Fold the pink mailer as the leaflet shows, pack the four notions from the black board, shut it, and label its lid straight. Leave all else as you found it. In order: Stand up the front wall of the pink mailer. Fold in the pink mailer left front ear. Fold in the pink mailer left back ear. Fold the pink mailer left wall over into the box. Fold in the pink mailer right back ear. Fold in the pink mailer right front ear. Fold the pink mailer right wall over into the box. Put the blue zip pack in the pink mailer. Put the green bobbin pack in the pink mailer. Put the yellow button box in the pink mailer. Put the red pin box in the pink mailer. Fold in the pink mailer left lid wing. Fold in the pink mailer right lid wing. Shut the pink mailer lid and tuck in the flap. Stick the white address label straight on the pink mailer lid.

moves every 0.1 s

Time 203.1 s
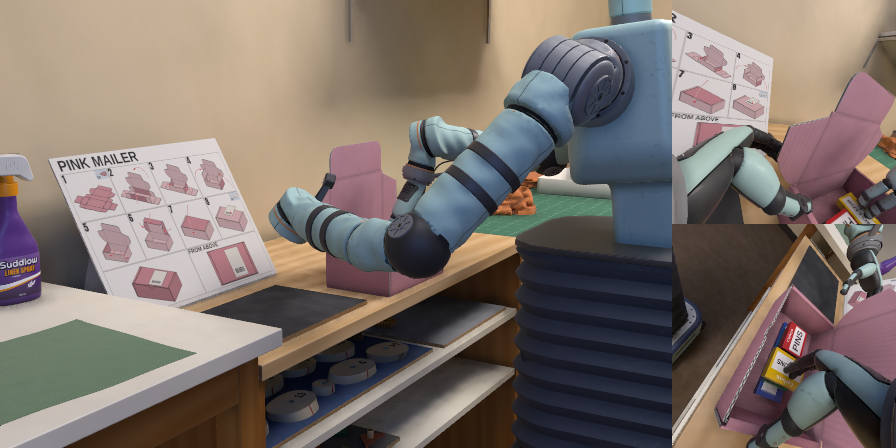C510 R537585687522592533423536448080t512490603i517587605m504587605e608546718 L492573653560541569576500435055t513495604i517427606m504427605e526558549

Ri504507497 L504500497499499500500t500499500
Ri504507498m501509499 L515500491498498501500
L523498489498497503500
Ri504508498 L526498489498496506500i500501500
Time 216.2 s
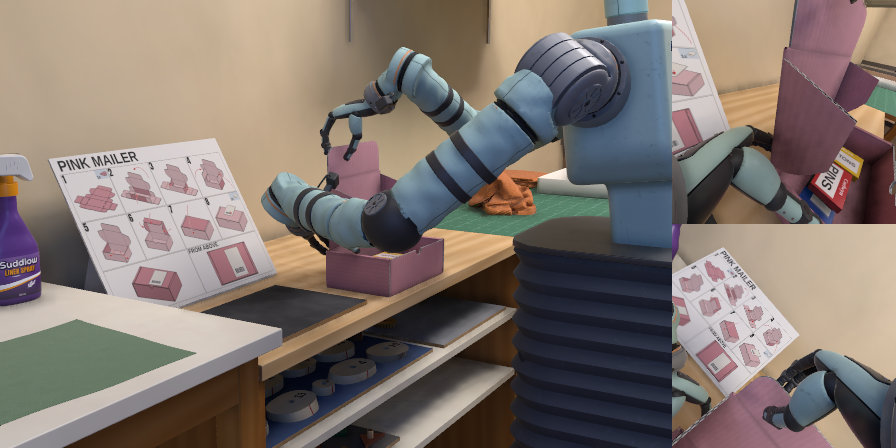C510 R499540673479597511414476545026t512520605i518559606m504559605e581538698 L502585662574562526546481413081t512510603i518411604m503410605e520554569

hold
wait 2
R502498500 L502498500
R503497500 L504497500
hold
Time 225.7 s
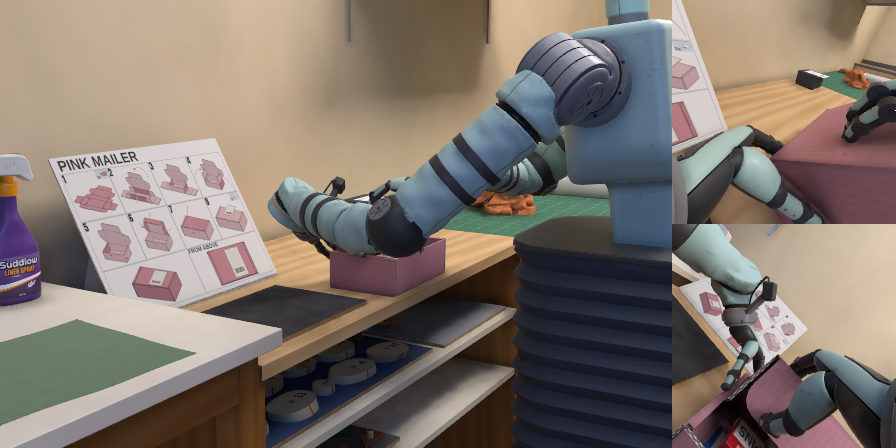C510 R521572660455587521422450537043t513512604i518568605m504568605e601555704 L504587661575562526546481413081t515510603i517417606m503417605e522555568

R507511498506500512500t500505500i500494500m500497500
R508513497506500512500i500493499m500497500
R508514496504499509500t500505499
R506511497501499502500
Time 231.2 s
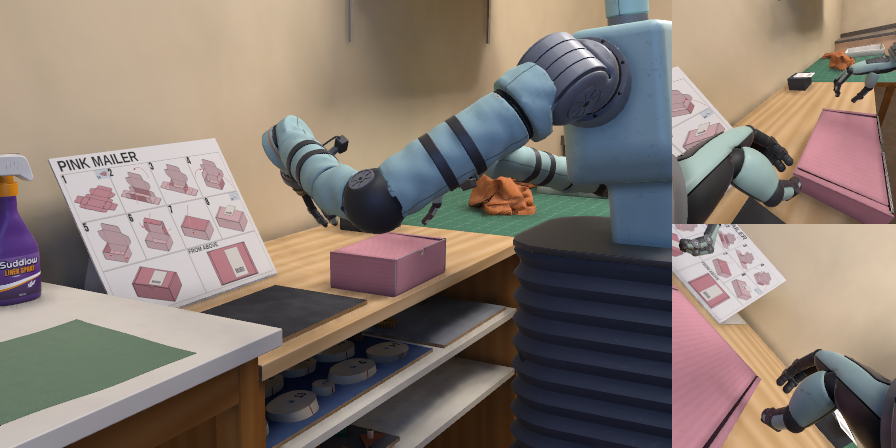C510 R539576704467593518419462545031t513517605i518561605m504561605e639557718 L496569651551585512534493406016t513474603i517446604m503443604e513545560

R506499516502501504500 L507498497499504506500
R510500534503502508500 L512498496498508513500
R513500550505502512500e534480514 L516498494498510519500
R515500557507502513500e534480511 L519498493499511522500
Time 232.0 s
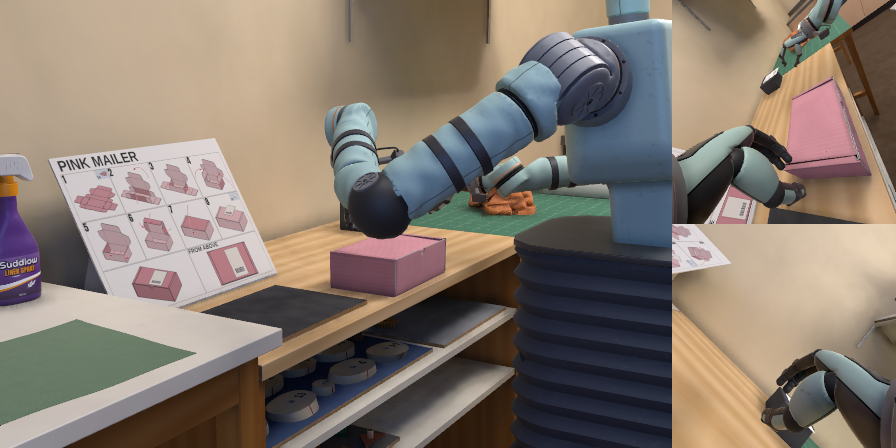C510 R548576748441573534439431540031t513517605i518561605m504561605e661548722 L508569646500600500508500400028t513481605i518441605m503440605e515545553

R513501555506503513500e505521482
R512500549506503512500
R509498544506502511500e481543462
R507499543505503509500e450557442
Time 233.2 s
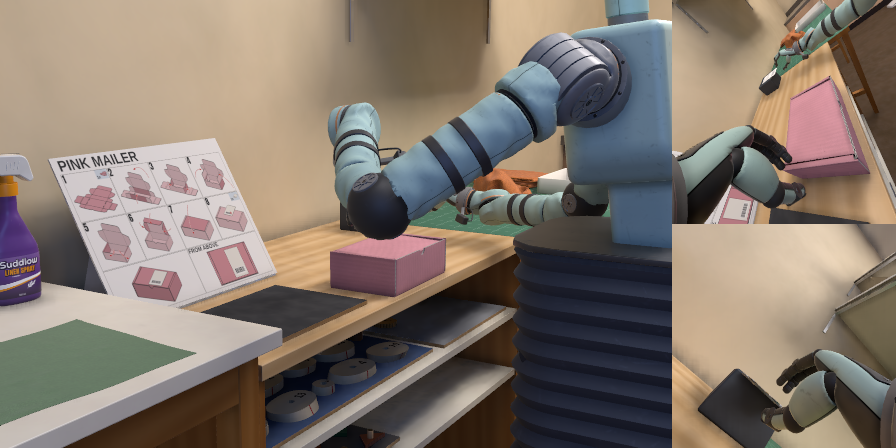C510 R546583789427550546462414533031t513517605i518561605m504561605e625568702 L508569646500600500507500400028t513481605i518441605m503440605e515545553

hold
hold
R499498499 L500499499
L500499499
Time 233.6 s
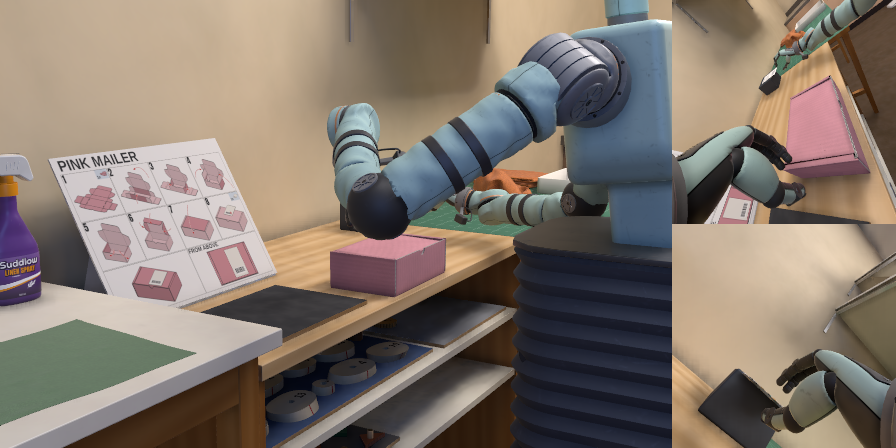C510 R546583789427550546462414533031t513517605i518561605m504561605e625568702 L508569646500600500507500400028t513481605i518441605m503440605e515546553

hold
R500498499
R500498499
R500498499t500502500i500499500m500499500
R493498505t500506500i500495500m500495500
R484497513
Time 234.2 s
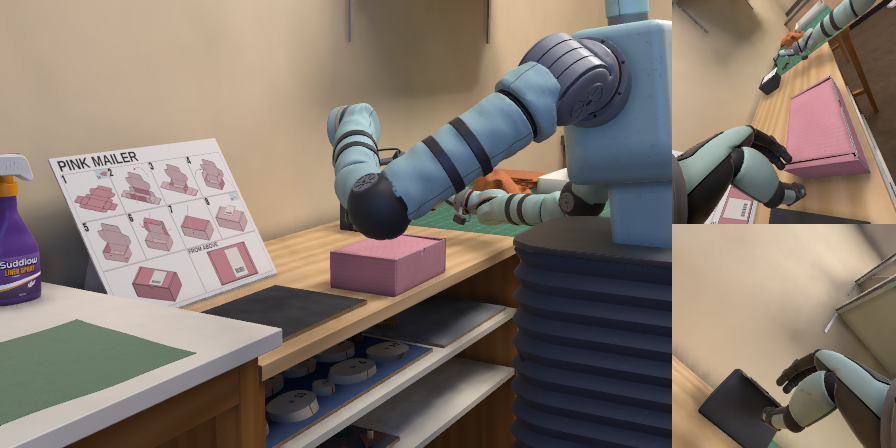C510 R544583790427550546462414533028t513519605i518560605m504560605e623567703 L508569646500600500507500400028t513481605i518441605m503440605e515546553

R480497515t500506500i500495500m500495500
R481498513t500505500i500495500m500495500
R488498507t500505500i500495500m500495500
Rt500505500i500495500m500495500
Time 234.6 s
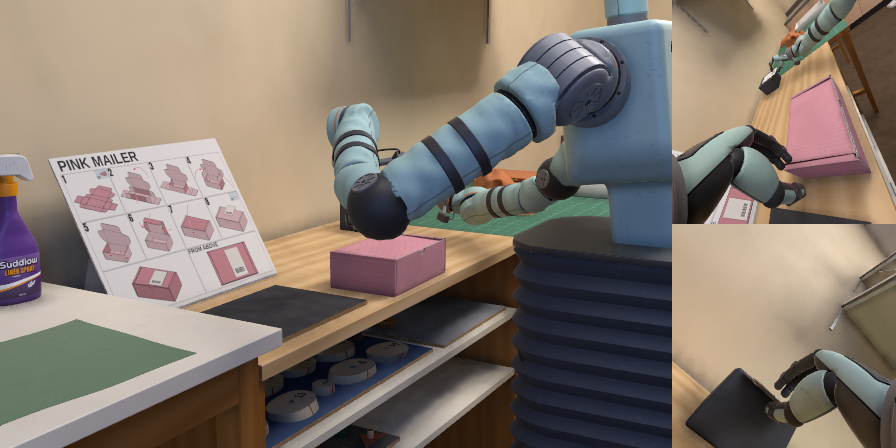C510 R536584795427550546462414533015t513526605i518554605m504553605e613557710 L507569646500600500507500400028t513481605i518441605m503440605e515546553

Rt500505500i500495500m500495500
Rt499505500i500495500m500495500
Rt499505500i500495500m500495500
Rt500506500i500495500m500495500
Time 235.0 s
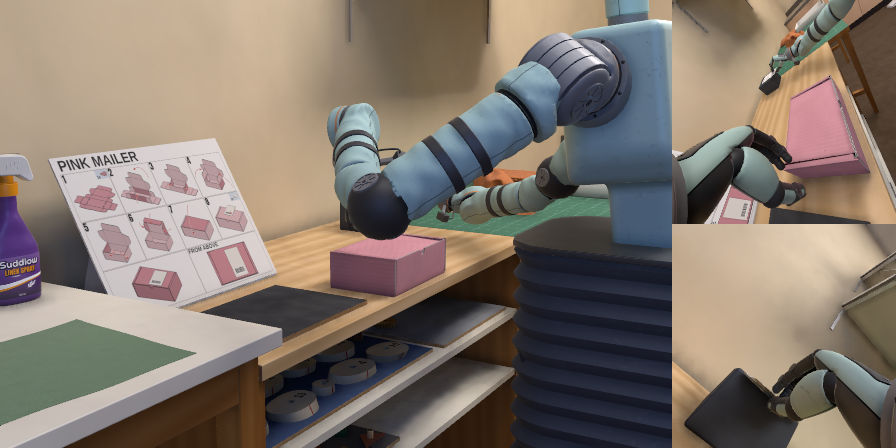C510 R536583795427550546462414533004t513531605i518548605m504547605e613557711 L508569646500600500507500400028t513481605i518441605m503440605e515546553

Rt500506500i500495500m500495500
Rt500503498i500497499m500499499
R501493498t501511495i500494497m500496497
R503487498t502518492i499490495m500494496
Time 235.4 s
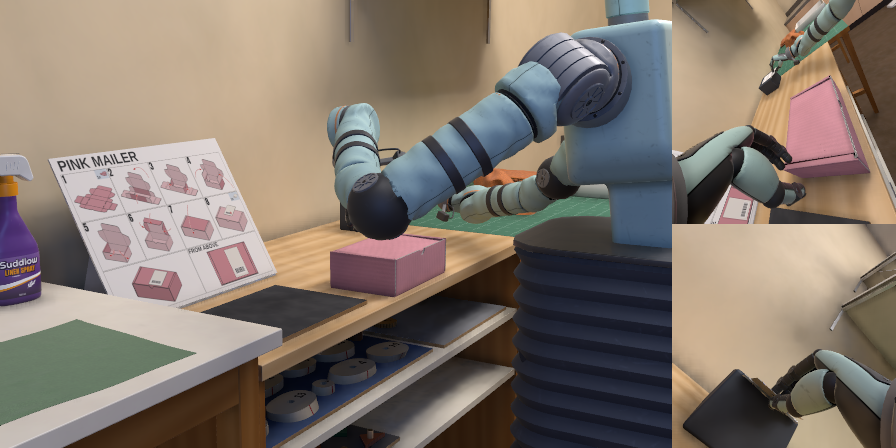C510 R536582795427550546462414533000t512534604i518545605m504546605e614558710 L507569646500600500507500400028t513481605i518441605m503440605e515546553

R506478496t502519491i499489494m500493496
R510470494500500501500i499489495
R514464491t502516493m501493497
R515461490
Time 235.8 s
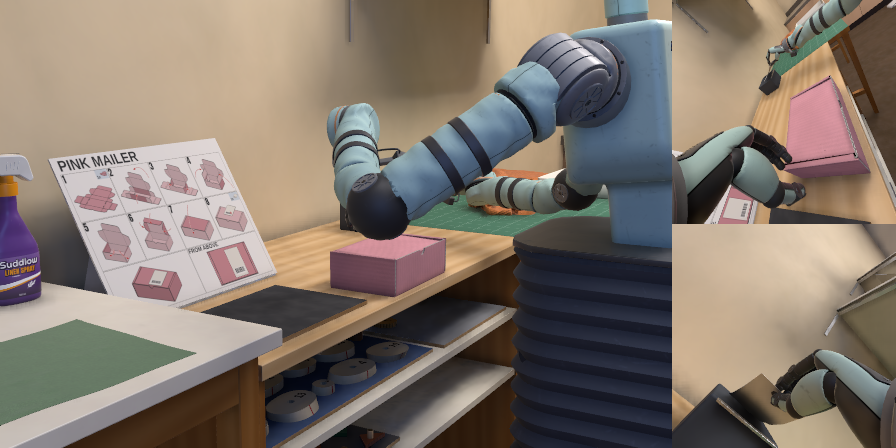C510 R540571793427550546462414533000t512537603i518544605m503545605e624564708 L508569646500600500507500400028t513481605i518441605m503440605e515546553

R514462486501500501500e536503506
R512465481
R505472469501499502500
R499483455501498502500
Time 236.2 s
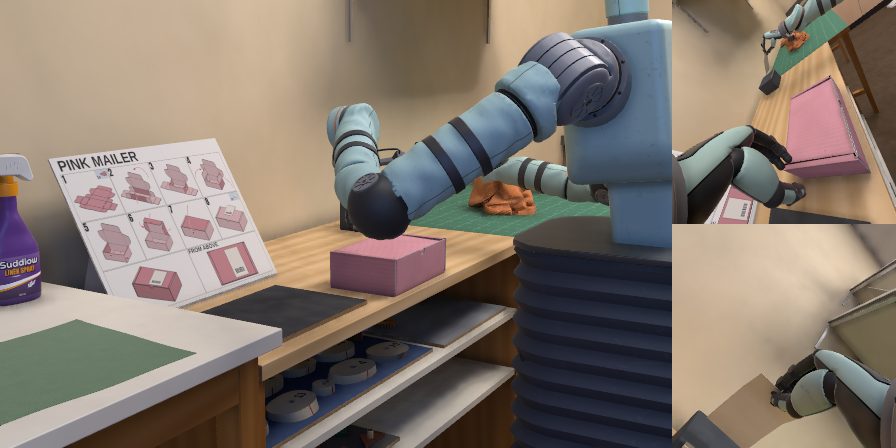C510 R544557785427549547463413532000t513536603i518544605m504545605e645560715 L507569646500600500507500400028t513481605i518441605m503440605e515545553

R495493444
R492498440
R490499439e506507492
R490499439500499501500e501511489
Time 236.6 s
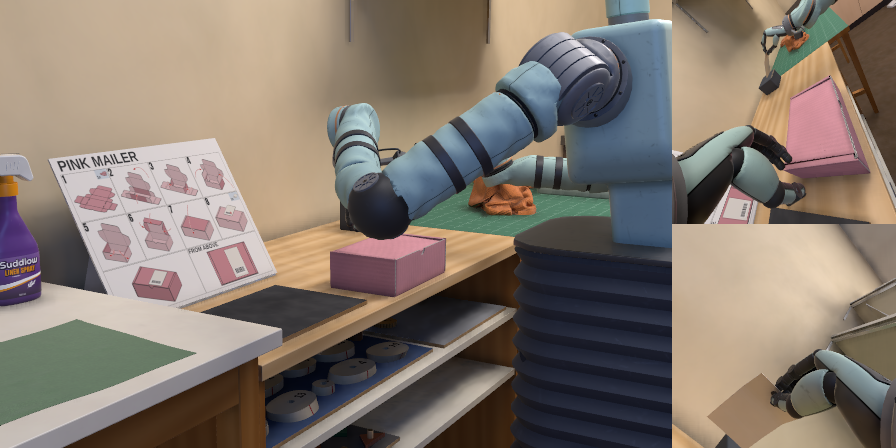C510 R542556759426548547463413532000t513536603i518544605m504545605e655556717 L508569646500600500507500400028t513481605i518441605m503440605e515546553

R490498440500498501500
R491498440
R491499440e490519479
R491499440e487519478
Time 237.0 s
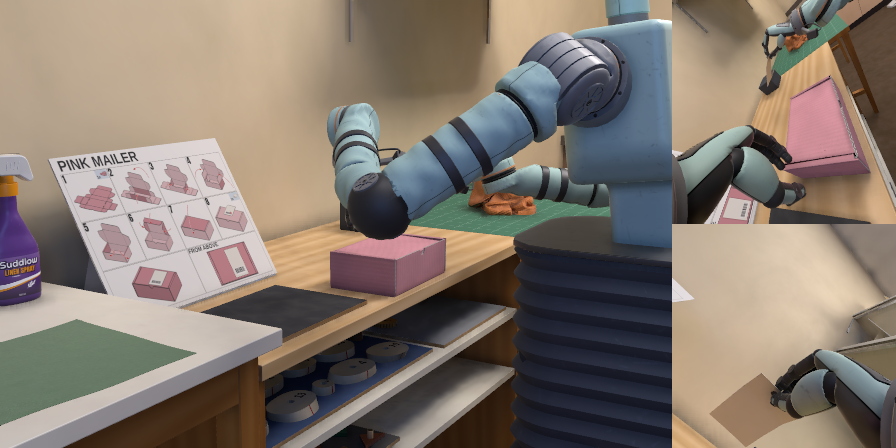C510 R538557733425548546463412531000t513536603i518544605m504545605e653564709 L508569646500600500507500400028t513481605i518441605m503440605e515545553

R490499440e485520475
R491499440500499500500e483520472
R491499440500498501500e483518469
R491500441e482516468
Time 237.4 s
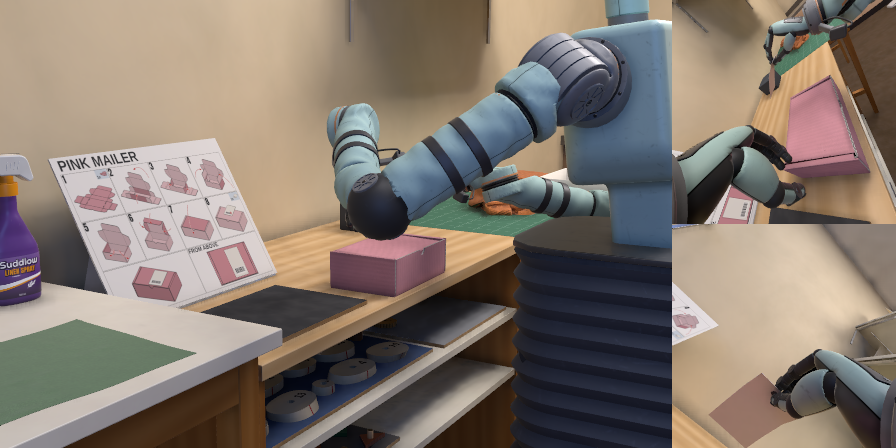C510 R534557706424547545463412531000t513536603i518544605m504545605e646573696 L507569646500600500507500400028t513481605i518441605m503440605e515546553

R492501443e482514468
R493502446e484511468
R494507456500499500500
R496513469
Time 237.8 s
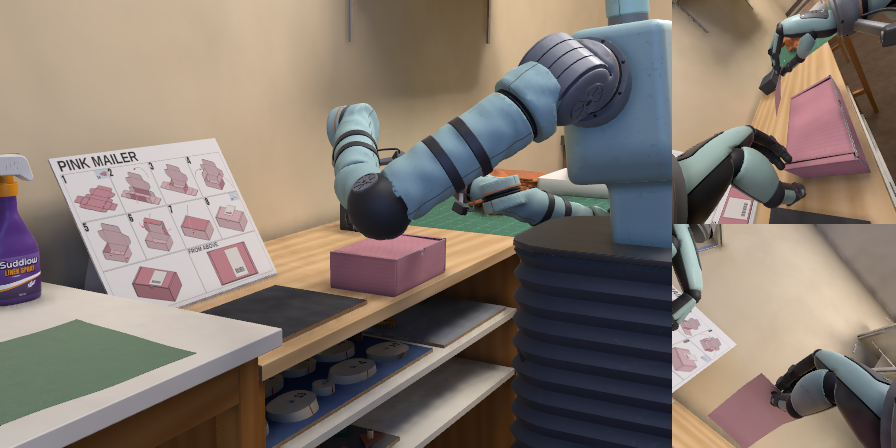C510 R530559683424547545464412530000t513536603i518544605m504545605e640578682 L507569646500600500507500400028t513481605i518441605m503440605e515545553

R499518482
R503522491500499500500 L501499501500501500500
R508522494 L502502512500505501500
R511519494 L502505526500509501500
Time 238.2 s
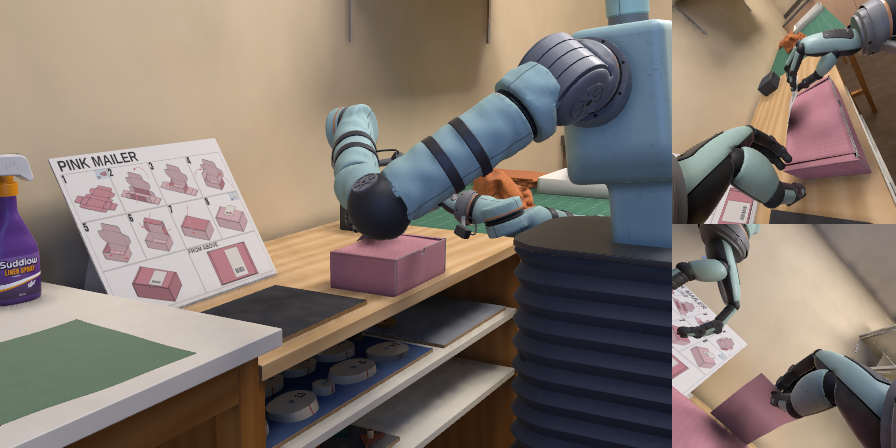C510 R531568677424547544463412530000t513536603i518544605m504545605e642579678 L507570648500600500504500400028t513481605i518441605m503440605e515546555

R512519495t503515494m500493496 L502506533500512500500
R511520495e508500501 L502506534500512500500
R507513496e504500502 L502504523500508500500
hold
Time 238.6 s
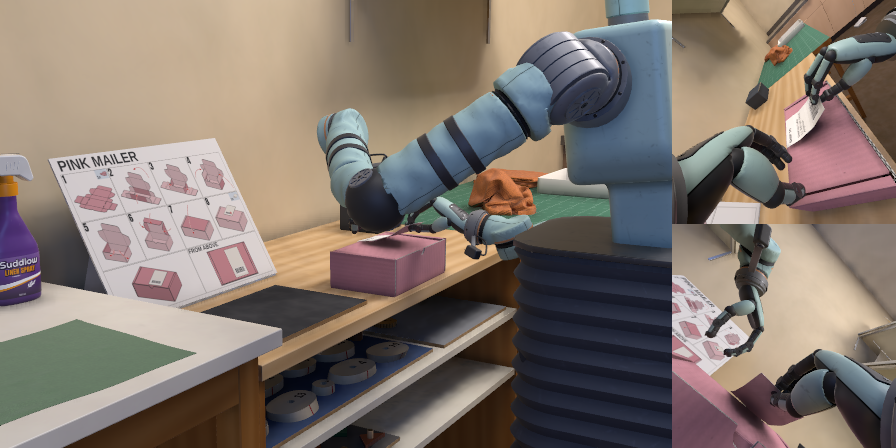C510 R535576675424547544463412530000t513536604i518544605m504545605e646579677 L508573660500600499489499401028t513481605i518441605m503440605e514546569

R501499499
L501498499
hold
hold
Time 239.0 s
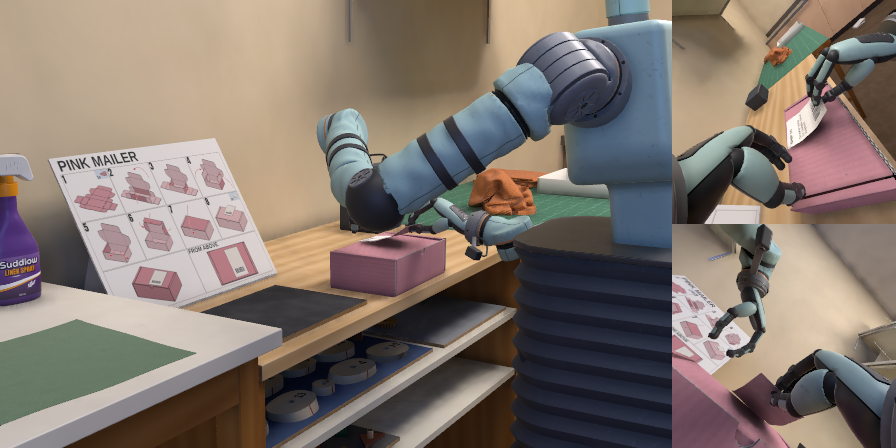C510 R535576674424547544463412530000t513536604i518544605m504545605e646579677 L508573661500600500488500401028t513481605i518441605m503440605e514546569

R501499501
hold
R502499500
hold
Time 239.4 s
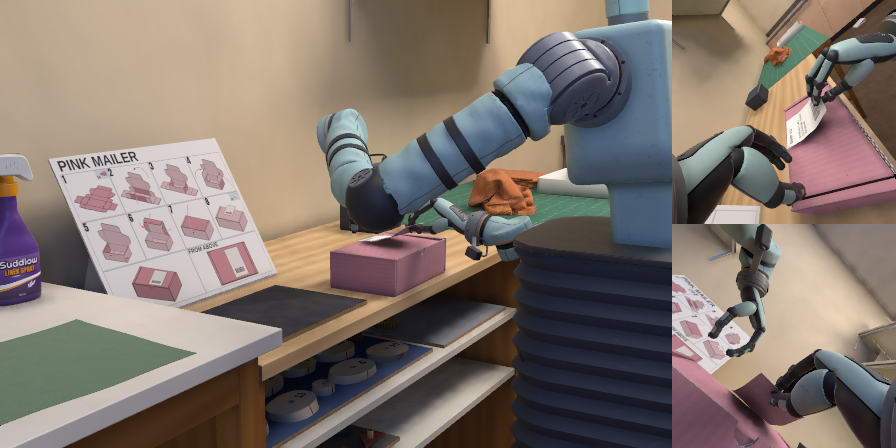C510 R535577675424547544463412530000t513536604i518544605m504545605e646579678 L508573661500600500488500401028t513481605i518441605m503440605e514546569

hold
R503499499500499500500 L512501519500505501500
R505499498500498500500 L522503538500510501500e508502539
L525503544500511500500
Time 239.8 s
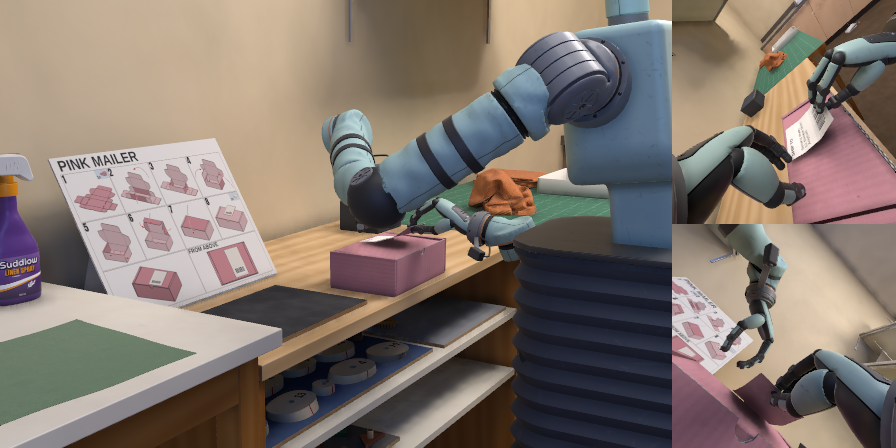C510 R536577674423547543463412530000t513536604i518544605m504545605e648579678 L511574667500600500483500402028t513481605i518441605m503440605e516546577

L524504541500510500500
R501498500 L514507523501506501500
L503509504
L499511496501501500500
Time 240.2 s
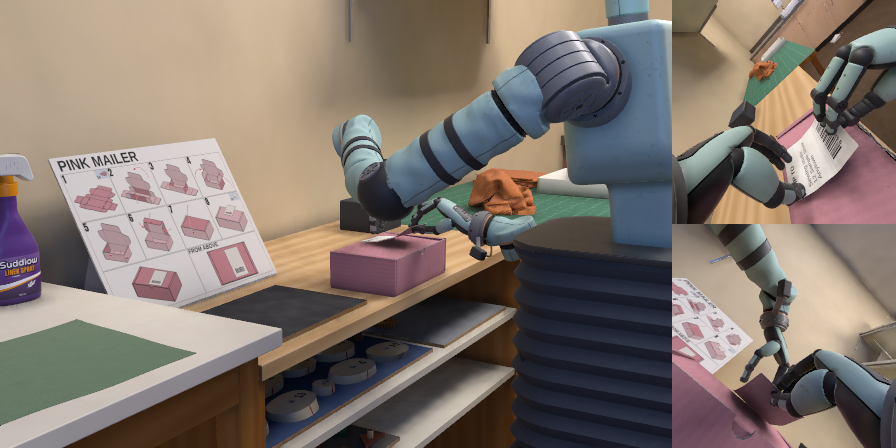C510 R537577675423547543463412530000t513536604i518544605m504545605e648579679 L518577681500600499471499404028t513481605i518441605m503440605e519546588

L500512497
L501513499
L501512500
L500507500
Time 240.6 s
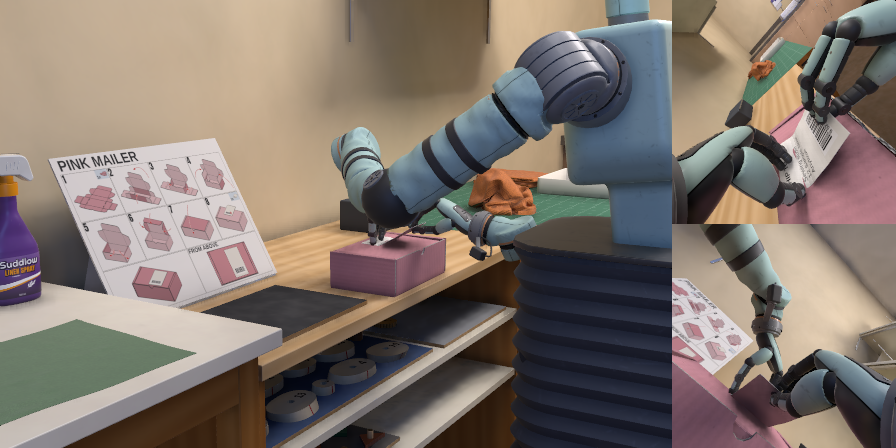C510 R537577674423547543463412529000t513536604i518543604m504545605e648578678 L518583680500600501471501404027t513481605i518442605m503441604e520548587

L500506499
Lm500498501
Li500498501
Rt501512495i499492496m500494497 Lm501498502
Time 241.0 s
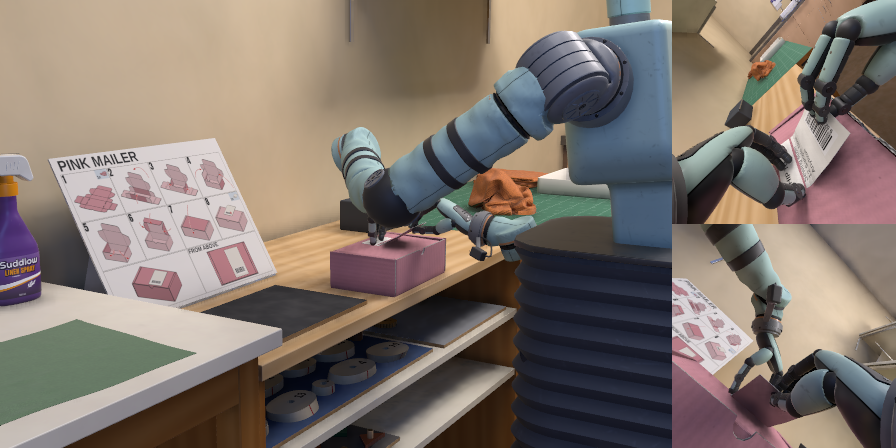C510 R537577674423547543463412529000t513536604i518543604m504545605e648578679 L518583680500600501470501404027t512482605i518442605m503441604e520548588

Rt500504499i499497499m500498499
Rt500499500i500501500m500501500 Li500497501
Rt500499500i500501500 Lm500497502
Rt500498500i500502500m500502500 Lt500499500
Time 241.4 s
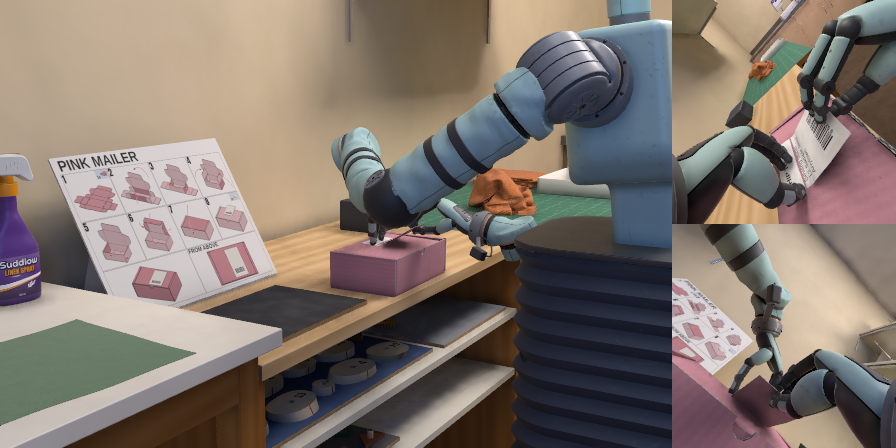C510 R537577674423547543463412529000t513534604i518545605m504546605e648578679 L518583680500600501470501404027t513482605i518442605m504442605e520548587

Rt500498500i500503500m500503500 Li500496501m500496502
Rt500493500i500506500m500506500
Rt500488499i500509500m500508500
Rt500487500i500508501 Lm500496502
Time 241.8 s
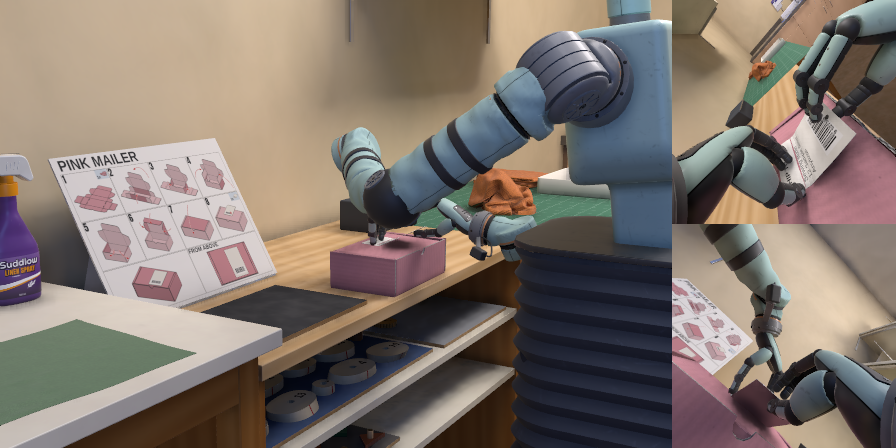C510 R537577674423547543463412529009t512529604i518550605m504551605e648579679 L518583680500600501470501404027t513481605i518442605m503441605e520548587

Rt501489500m500505501 Li500495501
Rt501493500 Lt501498499m500495502
Ri500501500m500501500
R502499499
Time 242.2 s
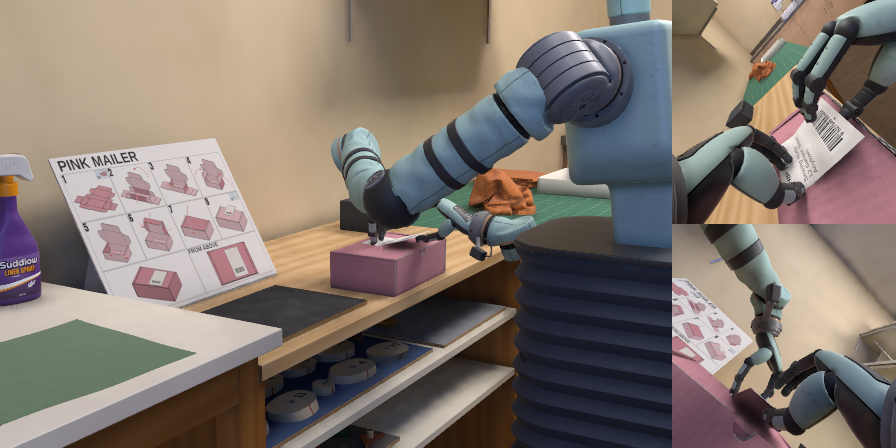C510 R537577674423547543463412529025t512518604i518555605m504556605e648578679 L518583680500600501470501404025t513480604i518442605m503441605e520548587

R509499495t501500500 Lt500501500
R516499490t501502500 Li500494500m500494502
R521500487t501503500
R524499489t500504500 L499507499498499501500
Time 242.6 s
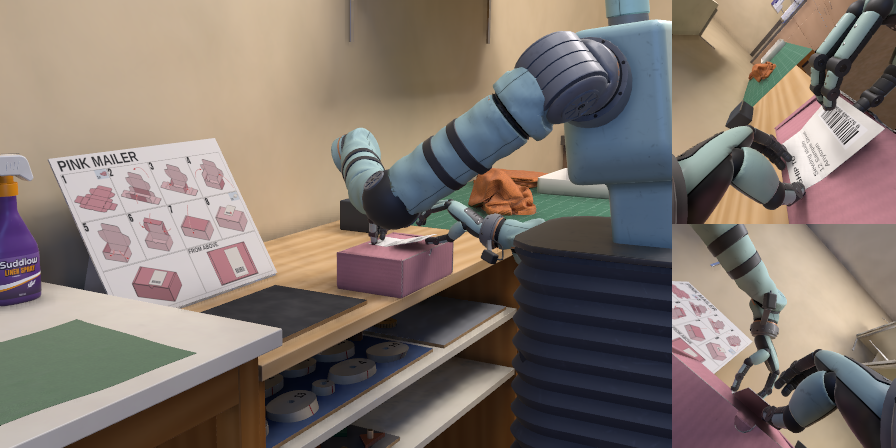C510 R543577671423547543463412529024t513519605i518555605m504556605e652578677 L518583680501600502470502405028t513481604i518439605m504441605e520549587

R527497509t500504499
R527496532t499503500 Lt500497500i499500501m499499501
R522497545e526484532 Lt500491499i500506500m500503500
R517497550e522482534 L499505499t501485496i500510498m500506499
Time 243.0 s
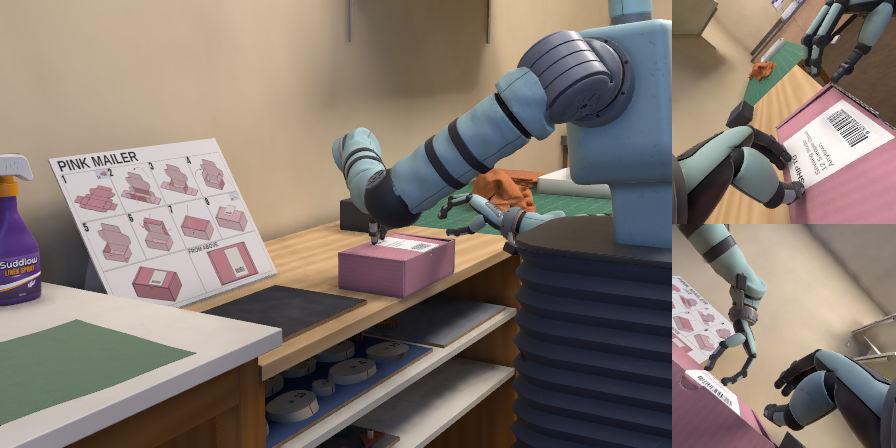C510 R554576685423547542463412529020t513522604i518555605m504556605e664574686 L518582680500600501471501404026t513479604i518440605m503441605e521548587

R509497554e514482533 L499497499498497500500i500510498
R501498558 L500488498499493500500t500495499i500504500m500501500
R497497560 L506485498500484501500t499509502i500495501m500496501
R498496555 L513490496499474501500t499515503e505509494
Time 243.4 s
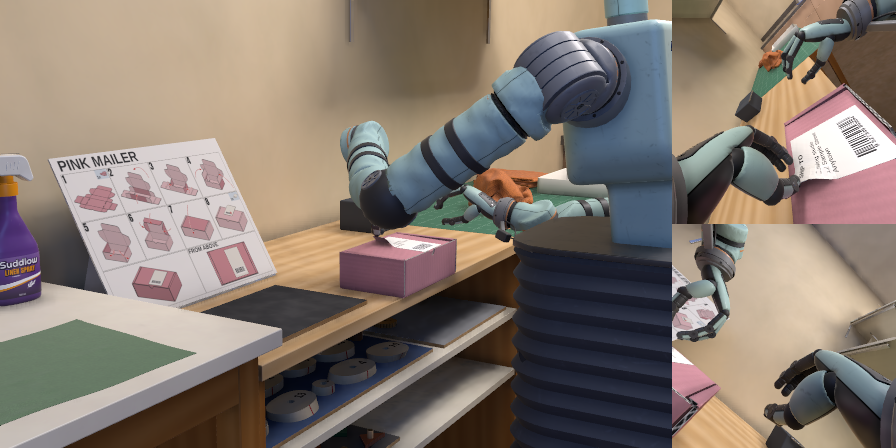C510 R553576711423547542462412529020t513523605i518555605m504556605e668566700 L519579680500600500489500401019t513475603i518443605m504442605e520548586

R500497533 L516494495500469500500t499514503i500496501
R500498510 L516496495500467500500t500506501
L515497495500467500500t501500500
L514497495500467500500t501497500
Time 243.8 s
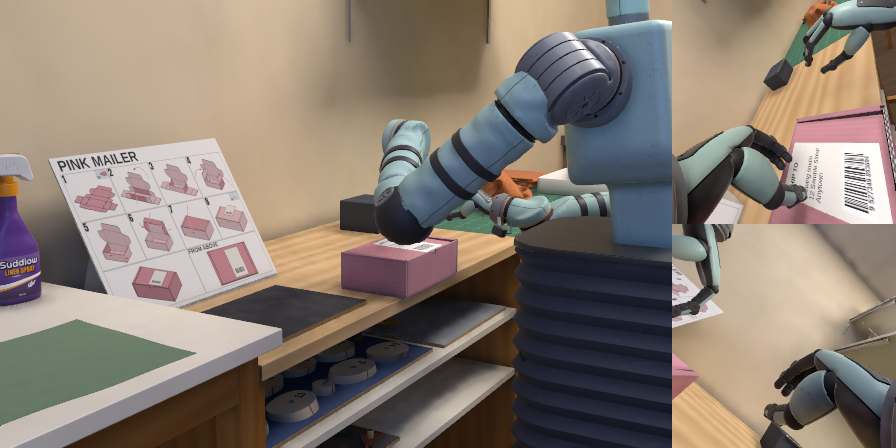C510 R553575717423547543463412529020t513523605i518555605m504556605e668563704 L526578678500600500538500408030t513483605i518440606m504440605e525554585

L515498495500467500500
L514500496500470500500e518509514
R501499499 L510504497500479501500e508501510
L506510498499488501500e502499505
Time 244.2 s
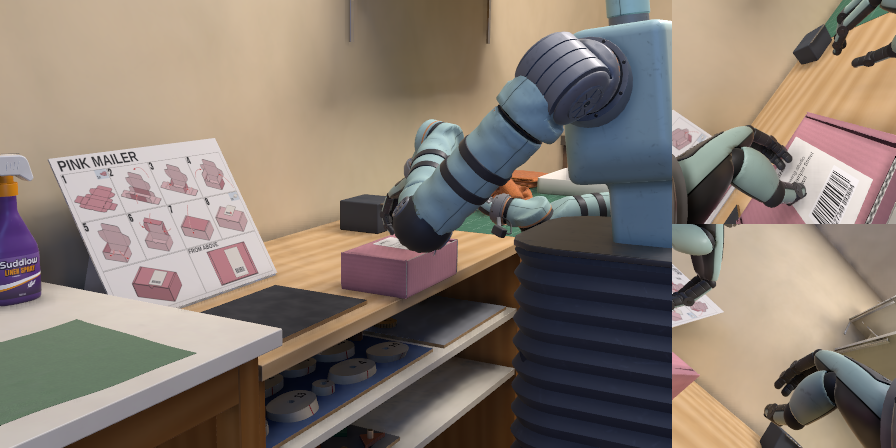C510 R553575717423547543463412530020t513523605i518555605m504556605e668563704 L531579677500600500570501429028t513481605i518440606m504440605e532559590

L503514499499494500500e497497501
L501514499500497500500e497498499
L500508499
hold
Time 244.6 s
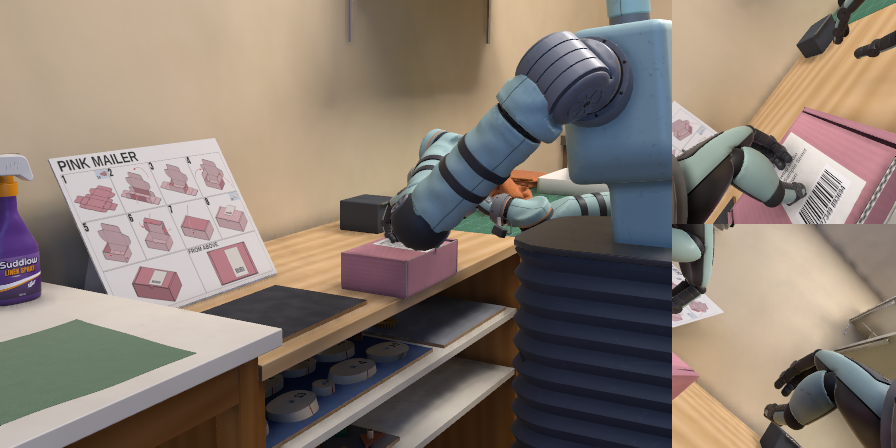C510 R553575717423547543463412529020t513523605i518555605m504556605e668563704 L531583677499600501573501432028t513481605i518441605m504440605e531558590

L500505498499500499500
hold
Li500499500
Lt499500499
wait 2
R500498498
Li500498501m500499501
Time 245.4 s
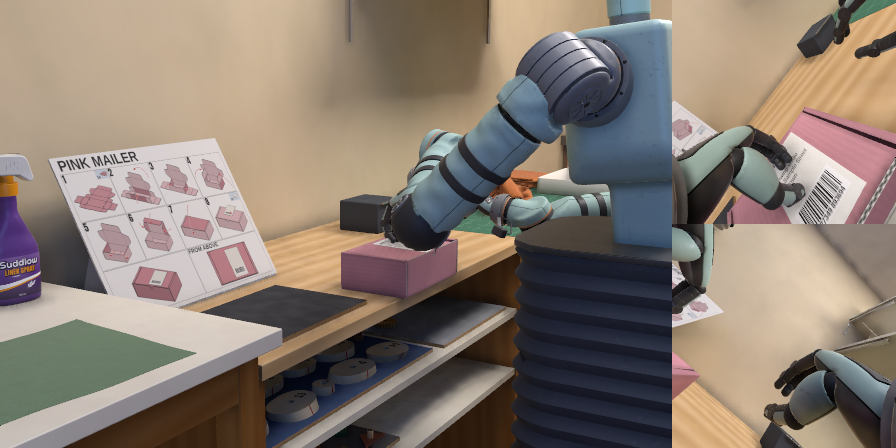C510 R553575717423547543463412529020t513523605i518555605m504556605e668563704 L531583677499600501574502432028t512481604i518441605m504441605e531558590

R499499498
hold
Li500498501
hold
L502501498
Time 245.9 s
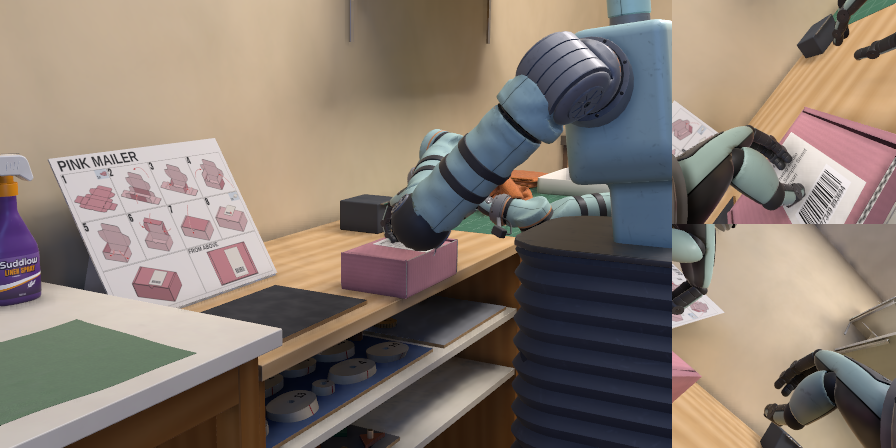C510 R553575716423547543463412529020t513523605i518555605m504556605e668563704 L531583677499600501573502432028t512481604i518441605m504440605e531558590

L504495497499501499500m500499501
L508492495
L511493493
L511497493499501500500i500501500m500501500
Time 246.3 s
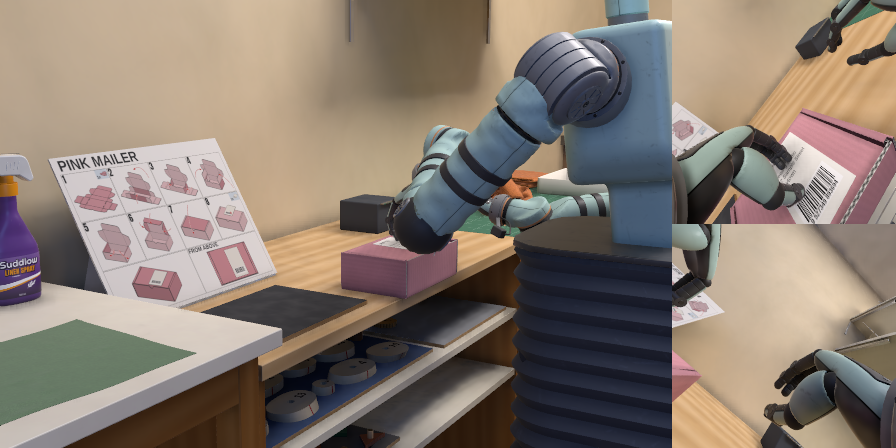C510 R553575717423547543463412530020t513523605i518555605m504556605e668563704 L534581676500600501573501432029t512481604i518439606m504439606e533559590

L508503494m500501499
L505507496
L501509498
L500507499
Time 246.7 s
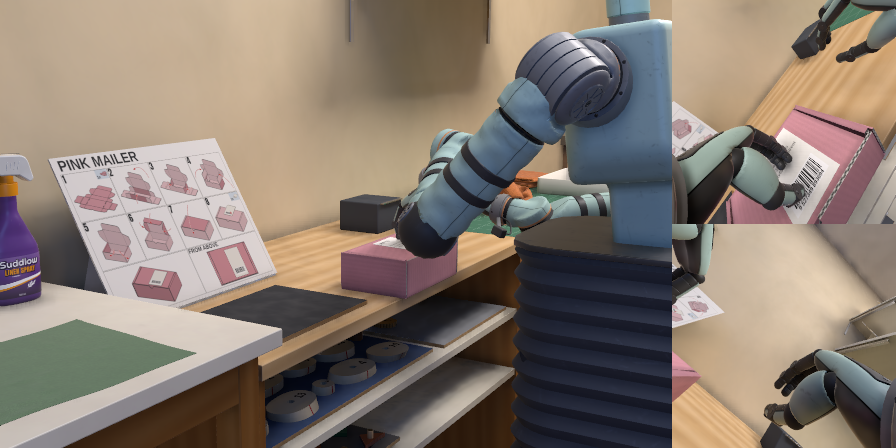C510 R553575717423547543463412529020t513523605i518555605m504556605e668563704 L536583674499600500572501431028t512481604i518441605m504441605e534560589

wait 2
L500506499499500499500
hold
L500506498
hold
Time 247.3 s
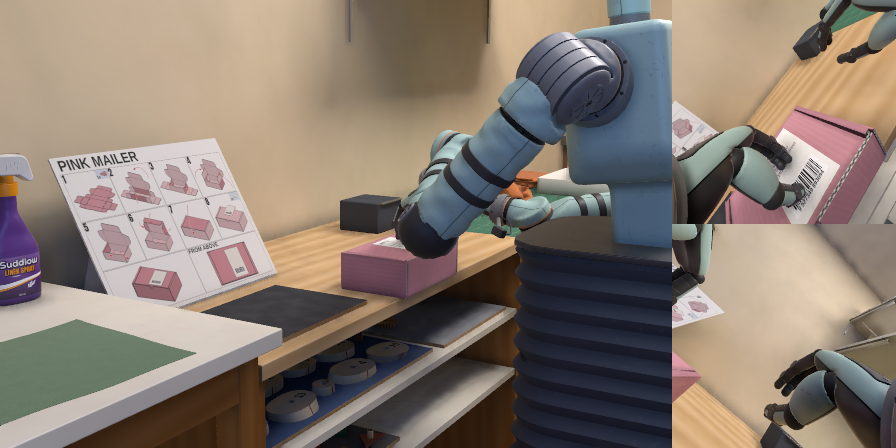C510 R553575716423547543463412529020t513523605i518555605m504556605e668563704 L536583674499600502573502431028t512481604i517441605m504441605e534561589

L499499497
L498487495499501499500e496497501
L491479484500504501500
L481481468502508502500
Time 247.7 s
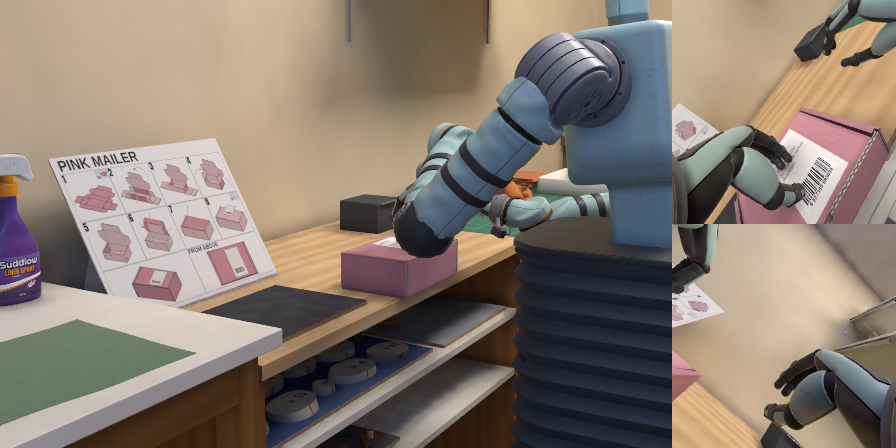C510 R553576717423547543463412530020t513523605i518555605m504556605e668563704 L535579671499600501571502429028t512481604i518440606m504441605e532560586

L474487455504511502500
L470491449504512503500
L469492447504513503500
L468493447504513503500e484474424
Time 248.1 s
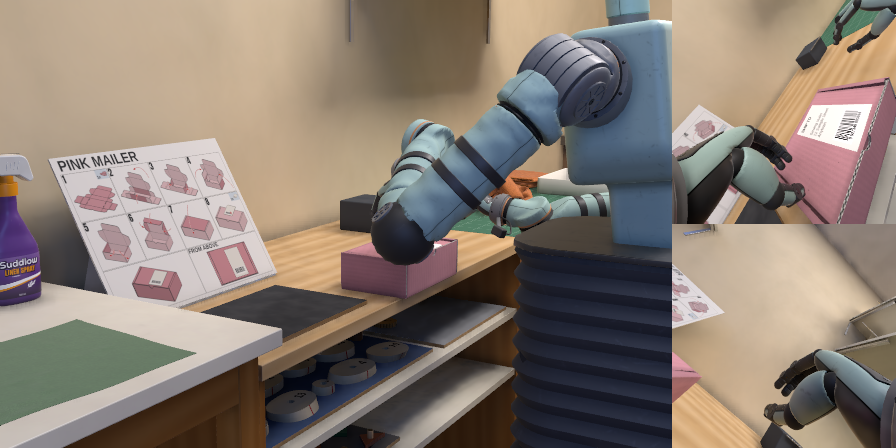C510 R553575716423547543463412529020t513523605i518555605m504556605e668563704 L522574651495600508557509418028t512481604i518440606m504441605e522556559

L468493447504513503500
L468493447504513503500
L476494460504510502500
L489496481502505501500
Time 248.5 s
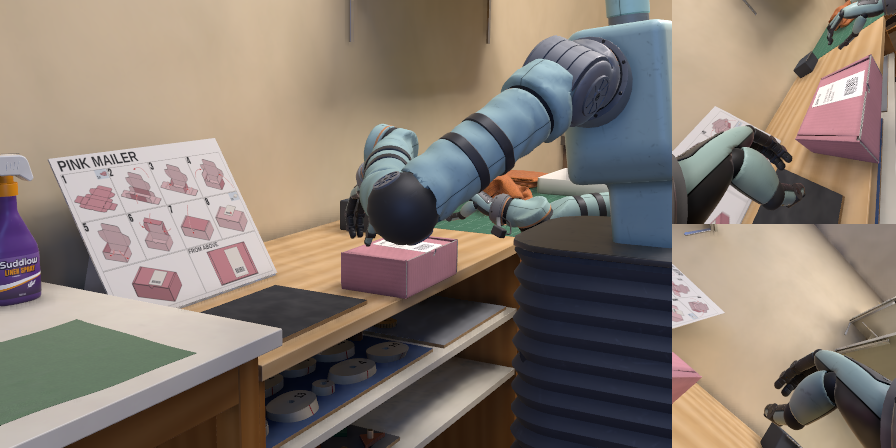C510 R553575716423547543463412529020t513523605i518555605m504556605e668563704 L509572630493599516540517410028t512481604i518440606m504441605e521541529

hold
hold
hold
hold
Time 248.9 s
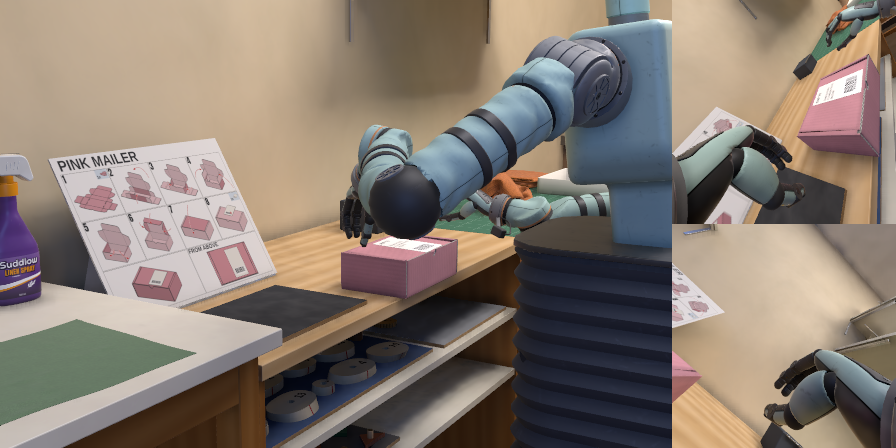C510 R553575717423547543463412529020t513523605i518555605m504556605e668563704 L509572629493599516539517410028t512481604i518440606m504441605e521540527

hold
hold
hold
hold
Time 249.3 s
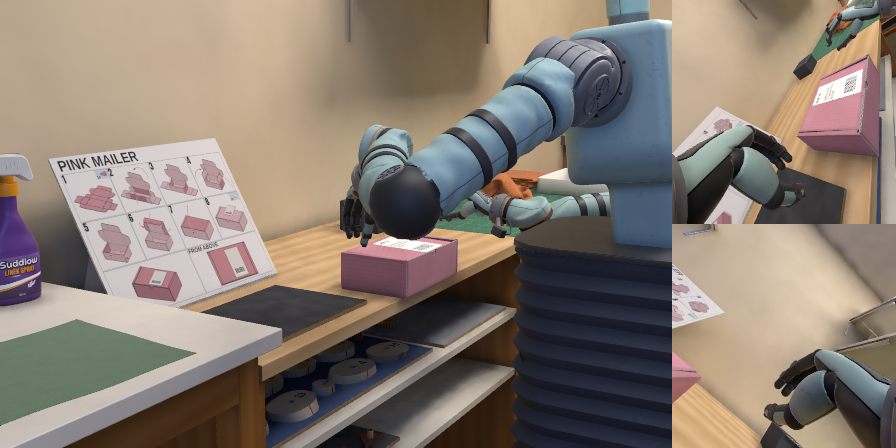C510 R553575716423547543463412529020t513523605i518555605m504556605e668563704 L509571629493599516539517410028t512481604i518440606m504441605e521540527

hold
hold
hold
hold
